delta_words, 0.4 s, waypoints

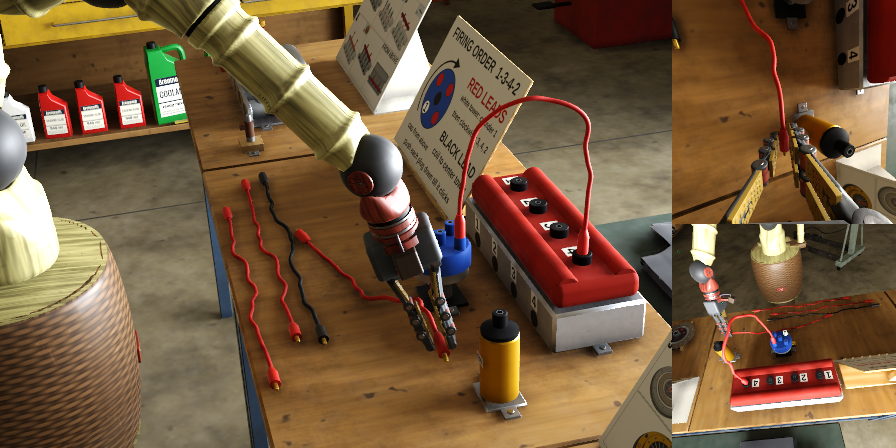R 87 843 1255, 29 96 2, 95 -29 9, 16. Camera 951, -3 47 88, 100 6 0

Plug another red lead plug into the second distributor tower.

R left 10 up 30 away 60 tipaway 21 cw 13 tipright 10 close 15
